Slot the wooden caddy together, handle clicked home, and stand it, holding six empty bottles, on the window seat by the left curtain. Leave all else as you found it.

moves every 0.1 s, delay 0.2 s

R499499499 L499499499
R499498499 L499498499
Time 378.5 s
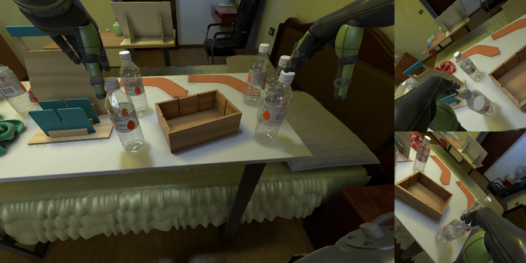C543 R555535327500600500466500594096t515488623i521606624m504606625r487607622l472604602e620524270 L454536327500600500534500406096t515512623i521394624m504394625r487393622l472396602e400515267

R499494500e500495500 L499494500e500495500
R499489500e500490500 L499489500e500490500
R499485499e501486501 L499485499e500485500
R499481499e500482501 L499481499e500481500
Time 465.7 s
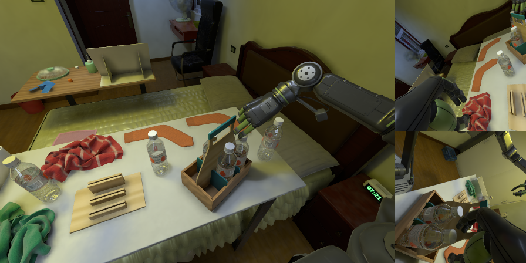C543 R543594356476591534417500444048t515515625i524578626m506578625r490541566l479539560e615559297 L375553327506599511448513416023t515472624i524435626m506434626r490459566l478461559e372543238

R524496516491515498500
R524497516491515497500
R524498515491516497500
R524499515491516497500
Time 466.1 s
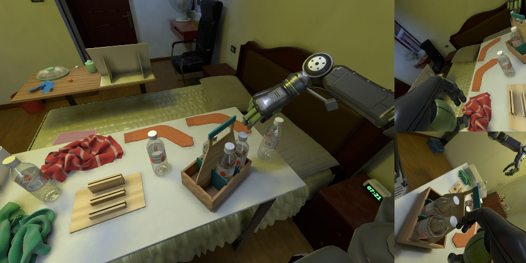C543 R553592363486596526407496463048t515515625i524578626m506578625r490541566l479539560e614559298 L375553327506599511448513416023t515472624i524435626m506434626r490459566l478461559e372543238

R524500515491515497500
R524501515491515498500
R524502515491515498500e494497508
R523504515492515497500
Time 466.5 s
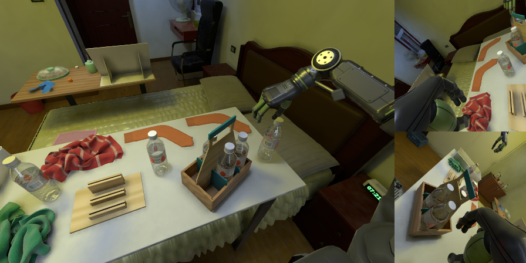C543 R565592371495599512401496490048t515515625i524578626m506578625r490541566l479539560e612559301 L375553327506599511448513416023t515472624i524435626m506434626r490459566l478461559e372543238

R521504514493513497500
R518506511494510498500
R514505508496506499500
R508502504
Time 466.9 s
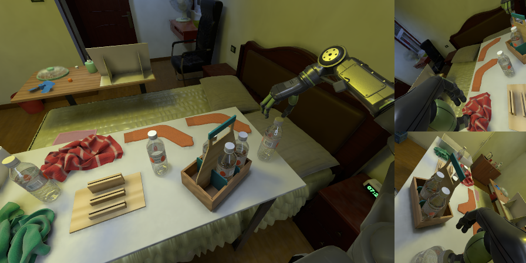C543 R574594376499600502400499508048t515515625i524578626m506578625r490541566l479539560e609558304 L375553327506599511448513416023t515472624i524435626m506434626r490459566l478461559e372543238

hold
hold
hold
hold
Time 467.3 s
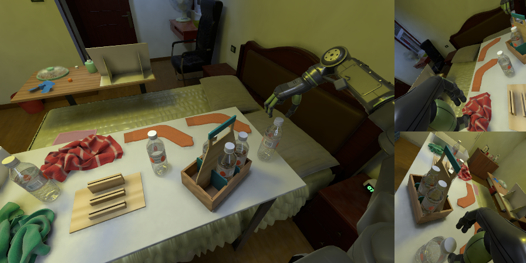C543 R577595378500600499401500512048t515515625i524578626m506578625r490541566l479539560e608558305 L375553327506599511448513416023t515472624i524435626m506434626r490459566l478461559e372543238

hold
R502506498501501500500t500506500i500494500m500495500
R503513496
R503516496i500494500m500495500
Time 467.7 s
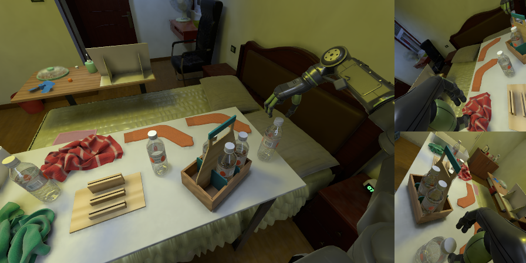C543 R577597378500600500401500512046t515516625i524577626m506577625r490541566l479539560e608559305 L375553327506599511448513416023t515472624i524435626m506434626r490459566l478461559e372543238

R501516498t500505500i500494500m500495500
R500510499t500505500i500494500m500495500
R499503499t500505500i500494500m500495500
Rt500506500i500494500m500495500
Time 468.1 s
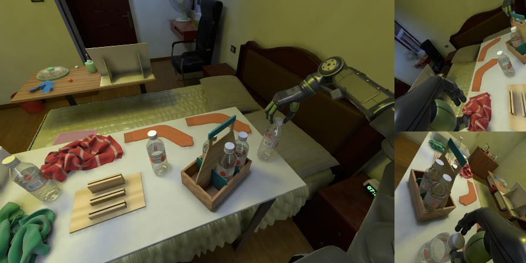C543 R578603377500600500401500512031t515523625i524569626m506570625r490541566l479539560e609560304 L375553327506599511448513416023t515472624i524435626m506434626r490459566l478461559e371543238

Rt500501499m500495500
Ri500499499m500495500
Rm500495500
Rt501501500m500495500
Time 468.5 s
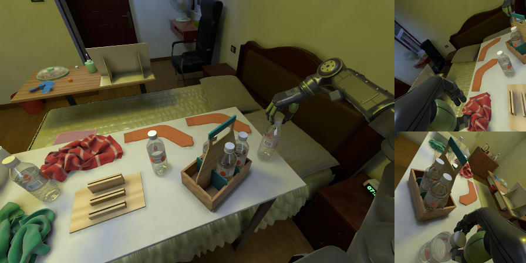C543 R578603377500600500401500512026t514524624i524565626m506564625r490541566l479539560e609560304 L375553327506599511448513416023t515472624i524435626m506434626r490459566l478461559e372543238

Rt501504500i499496500m500500499r500500499l500500499
Rt501510498i499494499m500499498r500500497l500500498
Rl501500497
Rt500509498m500497499r500500497
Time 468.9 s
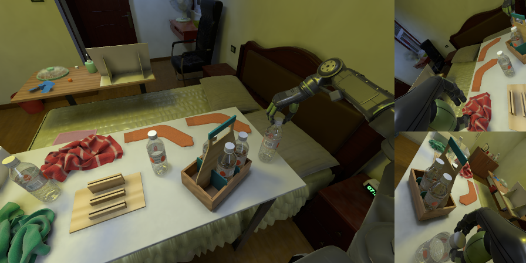C543 R578603377500600500401500512025t515524625i524565626m506563625r490541565l479539559e609560304 L375553327506599511448513416023t515472624i524435626m506434626r490459566l478461559e372543238

Rm500496499r500500497l501500497
Ri499494499
Rr500500497l500500498
Rr500500497l500500498
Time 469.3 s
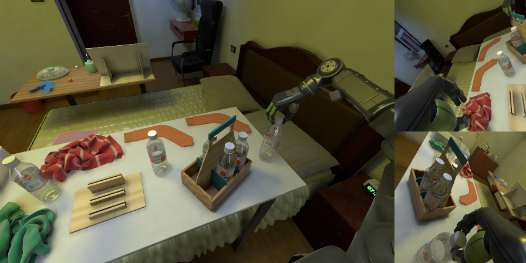C543 R578603377500600500401500512024t514525624i524565626m506563625r490540562l480539556e609560304 L375553327506599511448513416023t515472624i524435626m506434626r490459566l478461559e372543238

R500497498
R500488498m500497499r500501497l500501498
R499476499
R496464499
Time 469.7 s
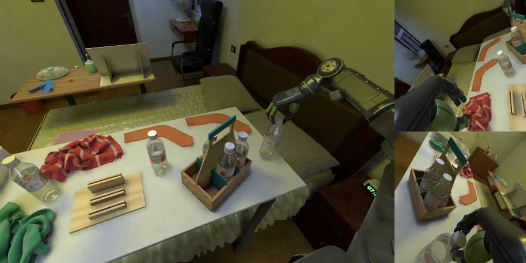C543 R578602377500600500401500512024t514525624i524565626m506563625r491541559l479539553e609560304 L375553327506599511448513416023t515472624i524435626m506434626r490459566l478461559e371543238

R492456498r499501499l500501499
R483453499
R473455500e487486514 Le501501502
R462463503e483487518
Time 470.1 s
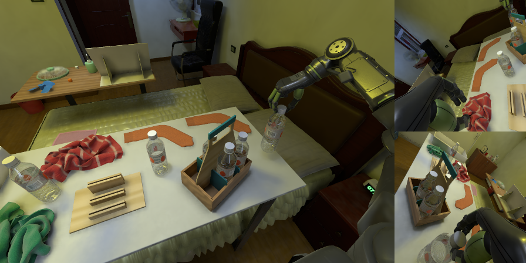C543 R574584377500600500401500513024t514525624i524565626m506563625r490542557l479541552e607556306 L375552327506599511448513416023t515472624i524435626m506434626r490459566l478461559e371543238

R456473506e479490519
R451482508
R449489509
R448494506499500500500
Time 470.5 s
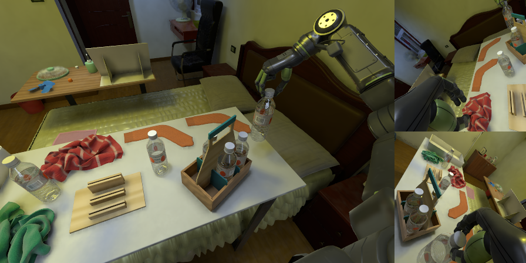C543 R556572380500600500401500513024t514525624i524565626m506563625r490542557l478541552e599551314 L375552327506599511448513416023t515472624i524435626m506434626r490459566l478461559e372543238

R448498500
R452501488
R459503478
R471503475
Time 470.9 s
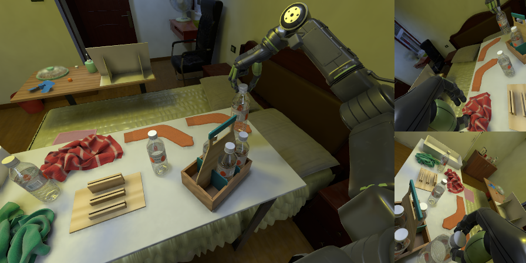C543 R534571380501600499401501513024t514525624i524565626m506563625r490542557l478541552e590551320 L375552326506599511448513416023t515472624i524435626m506434626r490459566l478461559e372543237

R483502478t501509498i499493498r500501499l500501499e506501496
R493501487i499494498
R499500495
hold
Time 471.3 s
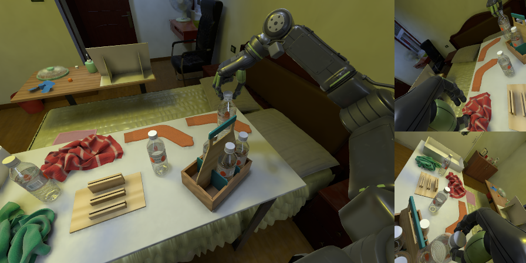C543 R524573372500600500401500513024t514525624i524564626m506563625r490543556l478542551e592553319 L375553327506599511448513416023t515472624i524435626m506434626r490459566l478461559e372543238

Rt501508499
hold
hold
hold
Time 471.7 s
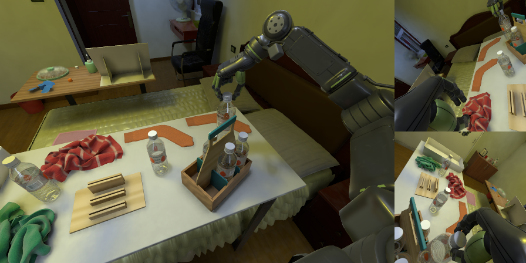C543 R524573372500600500401500513024t514524624i524564626m506563625r490543556l478542551e593553318 L375553327507599511448513416023t515472624i524435626m506434626r490459566l478461559e372543238

hold
hold
R505505495500499502500
R508512492500499504500
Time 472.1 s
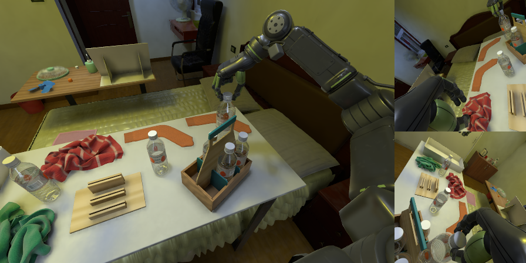C543 R524573372500600500401500513024t514524625i524564625m506563625r490543556l478542551e593553318 L375553327506599511448513416023t515472624i524435626m506434626r490459566l478461559e372543238

R508518492
R504521493
R501524496
R500528499t501509498m500498500
